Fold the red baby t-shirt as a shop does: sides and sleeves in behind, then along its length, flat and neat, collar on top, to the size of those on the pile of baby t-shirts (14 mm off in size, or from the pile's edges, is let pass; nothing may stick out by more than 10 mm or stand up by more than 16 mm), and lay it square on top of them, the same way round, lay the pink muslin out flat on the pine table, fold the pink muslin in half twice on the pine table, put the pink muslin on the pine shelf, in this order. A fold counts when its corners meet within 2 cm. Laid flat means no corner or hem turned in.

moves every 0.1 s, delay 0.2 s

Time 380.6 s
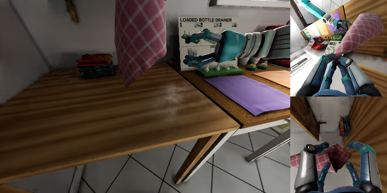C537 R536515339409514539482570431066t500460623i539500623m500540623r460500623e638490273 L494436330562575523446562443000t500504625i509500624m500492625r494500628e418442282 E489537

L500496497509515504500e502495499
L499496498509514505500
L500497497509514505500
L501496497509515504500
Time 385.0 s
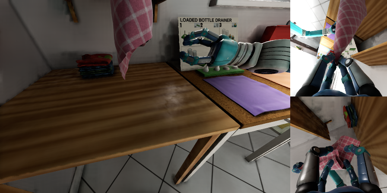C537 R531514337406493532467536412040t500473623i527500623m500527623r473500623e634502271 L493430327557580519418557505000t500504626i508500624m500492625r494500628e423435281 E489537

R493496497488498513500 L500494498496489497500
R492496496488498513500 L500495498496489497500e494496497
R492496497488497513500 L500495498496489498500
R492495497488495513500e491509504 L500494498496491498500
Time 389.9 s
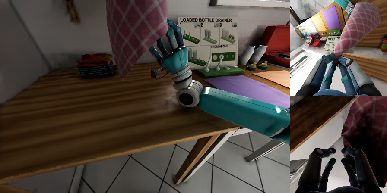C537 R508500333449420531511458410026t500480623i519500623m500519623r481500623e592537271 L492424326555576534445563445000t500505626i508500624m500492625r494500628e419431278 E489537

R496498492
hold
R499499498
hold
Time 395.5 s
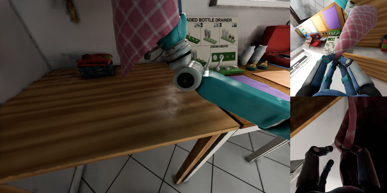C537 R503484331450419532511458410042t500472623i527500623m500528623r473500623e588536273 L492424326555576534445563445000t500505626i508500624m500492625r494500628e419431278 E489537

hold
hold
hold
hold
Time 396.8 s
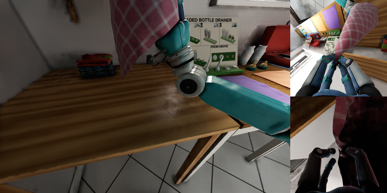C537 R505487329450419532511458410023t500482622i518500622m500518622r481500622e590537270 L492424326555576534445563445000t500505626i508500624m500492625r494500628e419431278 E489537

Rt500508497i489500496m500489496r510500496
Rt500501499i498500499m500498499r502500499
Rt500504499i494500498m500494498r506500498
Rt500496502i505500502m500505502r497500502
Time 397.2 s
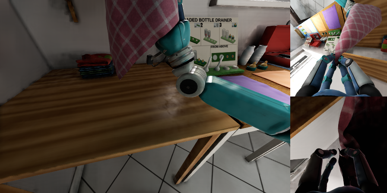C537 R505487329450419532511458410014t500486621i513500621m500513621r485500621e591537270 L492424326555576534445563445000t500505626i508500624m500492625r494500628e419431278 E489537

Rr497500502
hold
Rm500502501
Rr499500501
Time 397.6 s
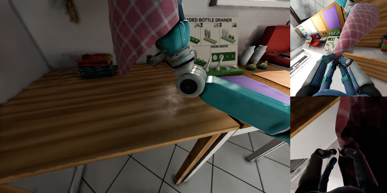C537 R505487329450419532511458410019t500483623i515500622m500516622r484500622e591537270 L492424326555576534445563445000t500505626i508500624m500492625r494500628e419431278 E489537

hold
hold
hold
hold
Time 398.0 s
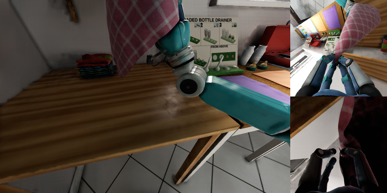C537 R505487329450419532511458410021t500483623i517500623m500517623r482500623e591537270 L492424326555576534445563445000t500505626i508500624m500492625r494500628e419431278 E489537

hold
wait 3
R500498498t500503500i498500500m500497500r504500500
R499498498t500505500i496500500m500496500r505500500
Rt500505500m500496500r506500500
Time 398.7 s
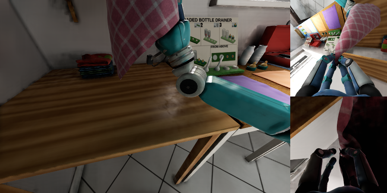C537 R505487329450419532511458410021t500483623i517500623m500517623r482500623e591537270 L492424326555576534445563445000t500505626i508500624m500492625r494500628e419431278 E489537

Rt500505500i496500500m500495500r506500499
Rt500505500i496500500m500495500r506500499
Rt500505500i496500500m500495500r506500500
Rt500505500i496500500m500495500
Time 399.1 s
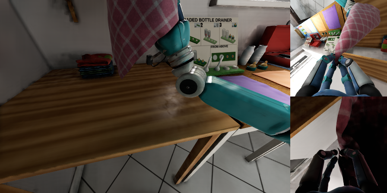C537 R505487328450419532511458410012t500488623i513500623m500513623r488500623e590537270 L492424326555576534445563445000t500505626i508500624m500492625r494500628e419431278 E489537

Rt500505500i495500500m500495500r505500500
Rt500506499i495500500m500494499r507500501
Rt500507499i494500499m500492500r508500501
Rt500509498i492500500m500491501r510500499
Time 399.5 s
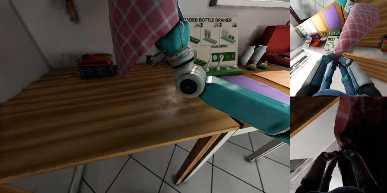C537 R504487328450419532511458410004t500492624i510500624m500509624r492500624e590537270 L492424326555576534445563445000t500505626i508500624m500492625r494500628e419431278 E489537

Ri490500500m500489499
Rt500508496m500490497
Rt500514492i485500490m500481491r519500491
Rt500520489i478500484m500473486r527500486
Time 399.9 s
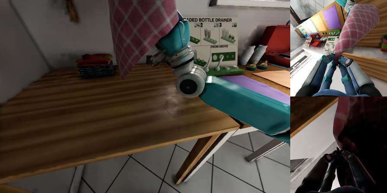C537 R504487328450419532511458410002t500493627i509500627m500508628r493500628e590537270 L492424326555576534445563445000t500505626i508500624m500492625r494500628e419431278 E489537

Rt500522487i474500480m500469482r532500481
Ri475500482
hold
hold
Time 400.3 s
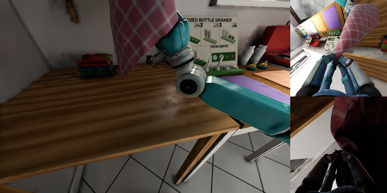C537 R505487328450419532511458410000t500494626i507500626m500506628r494500628e590537270 L492424326555576534445563445000t500505626i508500624m500492625r494500628e419431278 E489537

hold
hold
hold
hold
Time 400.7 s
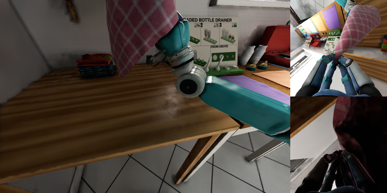C537 R505487328450419532511458410000t500494626i507500626m500506628r494500628e590537270 L492424326555576534445563445000t500505626i508500624m500492625r494500628e419431278 E489537

hold
hold
hold
hold
hold
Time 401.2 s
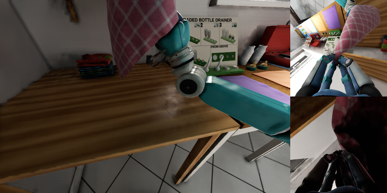C537 R505487328450419532511458410000t500494626i507500626m500506628r494500628e590537270 L492424326555576534445563445000t500505626i508500624m500492625r494500628e419431278 E489537

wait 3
B499500502
B495500511
B489500525
B482500540
L500498496 B476501553
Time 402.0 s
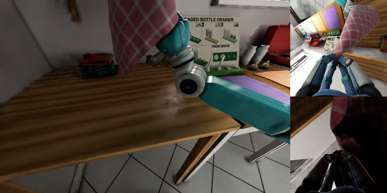C537 R505487328450419532511458410000t500494626i507500626m500506628r494500628e591537269 L492424326555577534445563445000t500505626i508500624m500492625r494500628e419431279 E489537

R499498498 L499499498500499500500 B472502565
B469502578
R499499500 B467503589
B466504594
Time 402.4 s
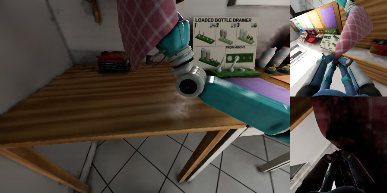C537 R504487328450419532511458410000t500494626i507500626m500506628r494500628e591537270 L492424326554576535446563445000t500505626i508500624m500492625r494500628e419432281 E489537

R500499499500499500500 L500498499 B467506597
B470507594
B474509587
R500498501 B479511577
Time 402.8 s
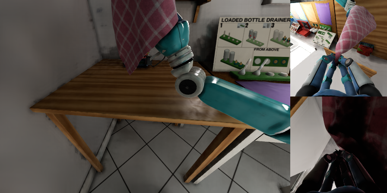C537 R504487328450419531512458410000t500494626i507500626m500506628r494500628e591537270 L492424326554576535446563445000t500505626i508500624m500492625r494500628e419432282 E489537

B486513562
R501499501 L501499501 B493514549
B498515530
R501499500 L500499501 B496516503
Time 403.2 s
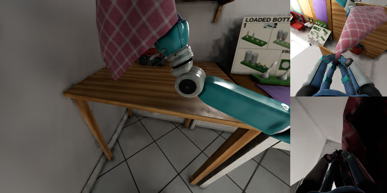C537 R504487328450419531512458410000t500494626i507500626m500506628r494500628e590537270 L492424326554576535446563445000t500505626i508500624m500492625r494500628e419432280 E489537

R503498499500501500500 L504498500 B490516481
R504497496 L505496495500501501500 B484515473
B478513470
B473511461
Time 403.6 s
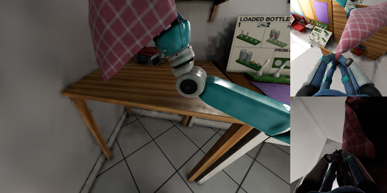C537 R505487328450419532511458410000t500494626i507500626m500506628r494500628e589537272 L493424326554577534446563445000t500505626i508500624m500492625r494500628e417432277 E489537

R501499500 L501500500 B470509453
L502498498 B469506451
L500498499 B469504447
B470502443
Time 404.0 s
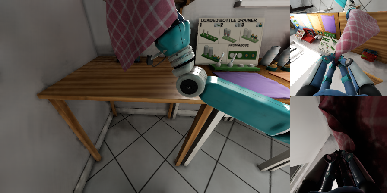C537 R505487328450419532511458410000t500494626i507500626m500506628r494500628e589538274 L493424326554577534445563445000t500505626i508500624m500492625r494500628e417431278 E489537

B473500443
B476498448
B480497452
B486495461
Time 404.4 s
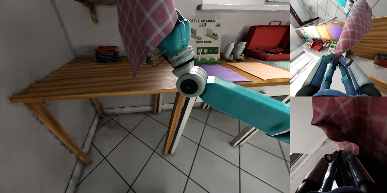C537 R505487328450419531511458410000t500494626i507500626m500506628r493500628e589537273 L493424326554577534445563445000t500504626i508500624m500492625r494500628e418431278 E489537

B493494473
hold
R499499501 L499499501
hold
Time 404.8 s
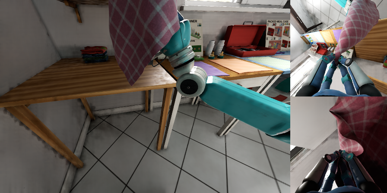C537 R505487328450419532511458410000t500494626i507500626m500506628r493500628e590537270 L493424326554577534445563445000t500504626i508500624m500492625r494500628e419431278 E489537

hold
L500498498
hold
hold
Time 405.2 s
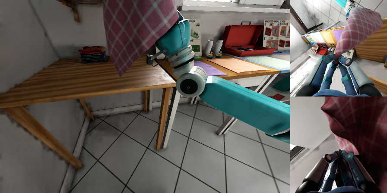C537 R505487328450419532511458410000t500495626i507500626m500506628r493500628e590537270 L493424326554577534445563445000t500504626i508500624m500492625r494500628e419431278 E489537

hold
B500500500
hold
L500499499
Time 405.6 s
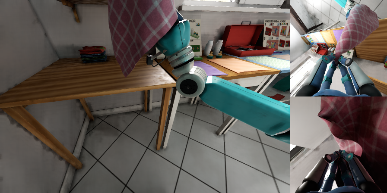C537 R505487328450419532511458410000t500495626i507500626m500506628r493500628e590537270 L492424326554577534445563445000t500504626i508500624m500492625r494500628e419431278 E489537

hold
R500499499
hold
hold
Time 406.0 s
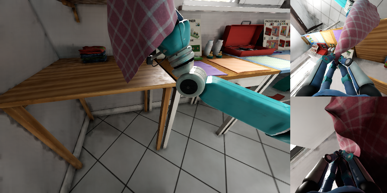C537 R505487328450419532511458410000t500495626i507500626m500506628r493500628e590537270 L492424326554577534445563445000t500504626i508500624m500492625r494500628e419431278 E489537

hold
hold
hold
hold
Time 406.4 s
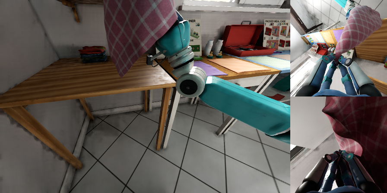C537 R505487328450419532511458410000t500495626i507500626m500506628r493500628e590537270 L492424326554577534445563445000t500504626i508500624m500492625r494500628e419431278 E489537

hold
hold
hold
hold
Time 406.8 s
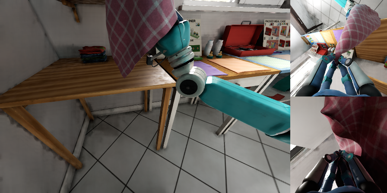C537 R505487328450419532511458410000t500495626i507500626m500506628r493500628e590537270 L492424326554577534445563445000t500504626i508500624m500492625r494500628e419431278 E489537

hold
hold
hold
hold
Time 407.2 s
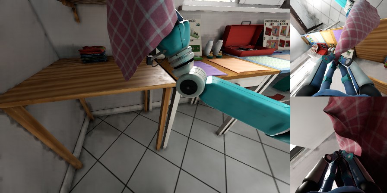C537 R505487328450419532511458410000t500495626i507500626m500506628r493500628e590537270 L492424326554577534445563445000t500504626i508500624m500492625r494500628e419431278 E489537

hold
hold
hold
hold
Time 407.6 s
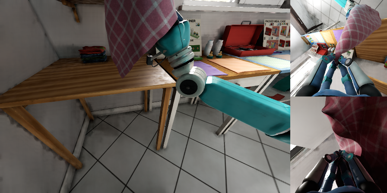C537 R505487328450419532511458410000t500495626i507500626m500506628r493500628e590537270 L492424326554577534445563445000t500504626i508500624m500492625r494500628e419431278 E489537

hold
R504496501501500498500 L499499499499497499500
R508495502502501495500 L497500500497494497500
R512494504503501493500 L495501501495491496500
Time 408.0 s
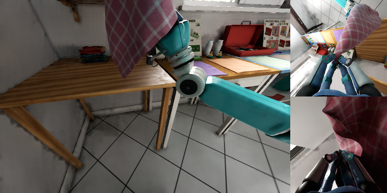C537 R505487328450419532511458410000t500495626i507500626m500506628r494500628e590537270 L492424326554577534445563445000t500504626i508500624m500492625r494500628e419431278 E489537

R515493505503501491500 L494502501493489495500
R516492505503501490500 L493503501493488494500
R515492505503501491500 L493504501493488494500
R514493505504501491500 L493504501493488494500
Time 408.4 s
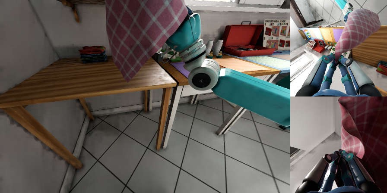C537 R510485331441424529505461408000t500494626i507500626m500506628r494500628e598534272 L490426327554576535458561433000t500506626i508500624m500492625r494500628e417433278 E489537

R513493505504502490500 L493504501493488494500
R513493505503502490500 L493504501493488495500
R511493505503501490500 L493505500493488495500
R510494504504501490500 L493506500493488494500
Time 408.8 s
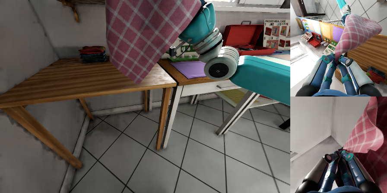C537 R516483333432432527498465406000t500494626i507500625m500506628r494500628e608527275 L487428328555575538477557421000t500506626i508500624m500492625r494500628e413435278 E489537

R509494504504501490500 L492506501493488494500
R508494504505501490500 L492506501493488494500
R507494504505500489500 L493506500493488494500
R506495504506500487500 L492507500493488494500
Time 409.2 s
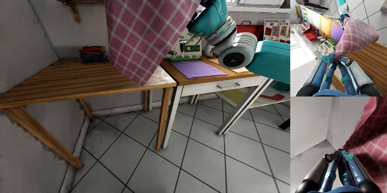C537 R520481335423441524492471405000t500494626i507500625m500506628r494500628e617518277 L484432328554574540497549413000t500506626i508500624m500492625r494500628e409438278 E489537

R506495504507500486500 L491508500493488493500
R506495504507500487500 L492508500493488493500
R505494504507500487500 L492508500493488493500
R505494504507500486500 L492509500493488494500
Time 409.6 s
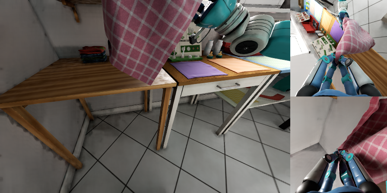C537 R522480338413455520487483402000t500494626i507500625m500506628r494500628e624507281 L480436329554573542517539410000t500506626i508500623m500492625r494500628e405442277 E489537

R505495504507500486500 L491510500494488494500
R504495504507500486500 L491510500494488493500
R503495503507499486500 L491511500493489493500
R503495503507499486500 L491511500493489494500e488507495
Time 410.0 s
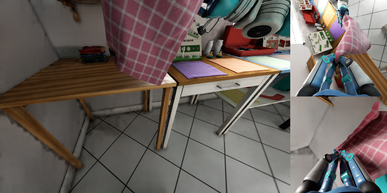C537 R524479340406471516485496401000t500494626i507500625m500507628r494500628e629493284 L477440329553572545537528411000t500505626i508500623m500492625r494500628e400445276 E489537

R503496503507500487500 L491511500493488494500
R502496503507500487500 L492511499494489494500
R501496502506500488500 L492511499494490494500
R501496502505500491500 L493508500496492495500
